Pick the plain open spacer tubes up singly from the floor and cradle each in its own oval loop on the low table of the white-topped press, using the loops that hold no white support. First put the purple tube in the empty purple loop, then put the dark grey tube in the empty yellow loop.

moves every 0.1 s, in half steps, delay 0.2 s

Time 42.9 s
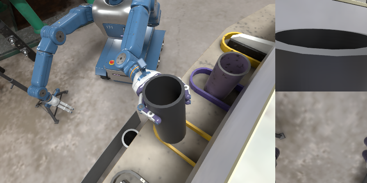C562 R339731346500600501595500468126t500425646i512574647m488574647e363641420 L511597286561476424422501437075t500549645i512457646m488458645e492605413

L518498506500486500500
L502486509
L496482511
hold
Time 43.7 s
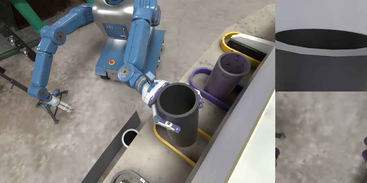C562 R339731346500600501595500468126t500425646i512574647m488574647e363641420 L517602284569475432430501429075t500549645i512457646m488458645e492610407

L504518502
L507518505
L508516503501500504500
L514510498508500509500
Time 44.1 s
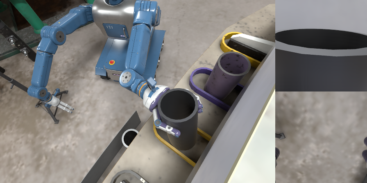C562 R339731346500600501595500468126t500425646i512574647m488574647e363641420 L518608282569475432429500429075t500549645i512457646m488458645e492612405

L519516489513500512500
L521522485515500514500
L520530483517500514500
L520536483520500512500
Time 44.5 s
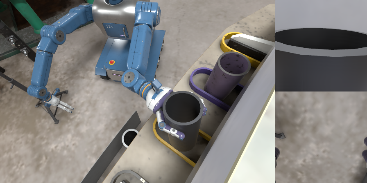C562 R339730347500600500595500468126t500425646i512574647m488574647e363641420 L522610280571486431430496429075t500549645i512457646m488458645e493614403

L517542483522500510500
L511548488520500504500
R501500504 L503548492516502500500
L500540497
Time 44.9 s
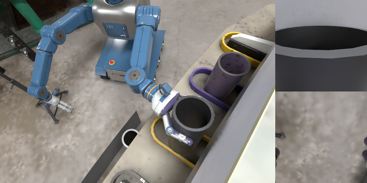C562 R339730347500600500595500468126t500425646i512574647m488574647e363641420 L525613277572497431431494428076t500549645i512455645m488458645e494618400

hold
L503492516
hold
L503490513
